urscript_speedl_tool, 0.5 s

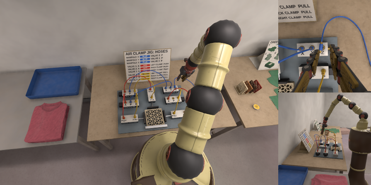R 350 920 677, -3 98 20, 99 1 10, 28. Base. Camera 1111, 0 86 51, 100 0 0

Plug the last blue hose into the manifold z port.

speedl(in_tool([0.012, -0.027, 0.045, -0.02, -0.57, 0.25]), a=5)
rq_move(201)
set_base([0.000, 0.000, 0.000])
